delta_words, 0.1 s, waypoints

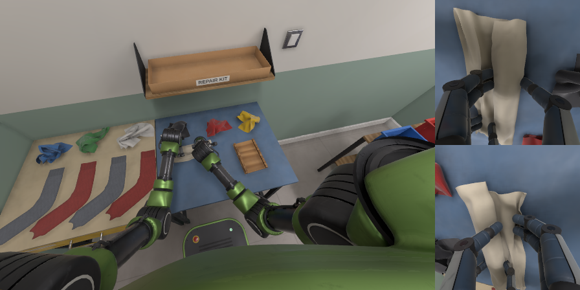R -92 804 450, -5 97 22, 23 23 -95, 16, tips 0 -17 146, 12 17 146, -12 16 147. L -219 806 465, 1 100 -2, -22 2 98, 41, tips 0 29 145, 12 -30 146, -12 -29 146. Base. Camera 1604, 0 85 53, 100 0 0

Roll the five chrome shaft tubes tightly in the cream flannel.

R down 2 tipaway 0 open 3t500500500i500505501m500500500 L down 4 near 1 tipaway 0 close 14t500484496i500514497m500513498 B500500500
